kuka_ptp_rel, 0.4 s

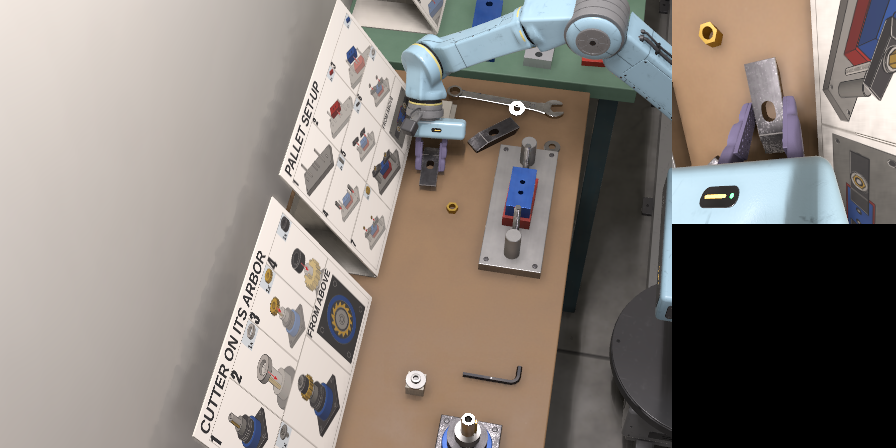R joints 7 45 4 79 16 80 41, 655 74 17, -4 62 -78, 100 7 0, 32. Torso joints 445. Base. Camera 419 1350 1617, 19 -56 -81, -97 -22 -7

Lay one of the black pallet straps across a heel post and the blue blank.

PTP_REL {A1 -0.07, A2 -0.79, A3 -0.04, A4 -0.01, A5 -0.36, A6 0.72, A7 0.27}
GRIP(1.4)
